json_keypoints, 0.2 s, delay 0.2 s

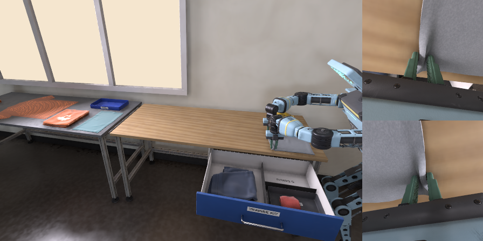R 596 -165 196, -8 0 -100, 100 3 -8, 19. L 589 43 196, -8 1 -100, -100 -3 8, 19. Base. Camera 848 1417 1031, 26 -86 -44, -96 -28 -3
{"right": {"points": [606.2, -164.2, 315.5, 576.9, -165.2, 197.6, 615.5, -164.2, 194.3]}, "left": {"points": [598.6, 41.8, 315.7, 569.5, 42.2, 197.6, 608.2, 43.3, 194.5]}, "base": [0.0, 0.0, 0.000]}

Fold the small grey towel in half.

{"right": {"points": [604.1, -164.9, 312.6, 577.0, -165.7, 194.6, 608.2, -164.8, 191.6]}, "left": {"points": [597.2, 41.9, 311.6, 570.2, 42.3, 193.7, 601.6, 43.2, 190.7]}, "base": [0.1, -0.1, 0.000]}
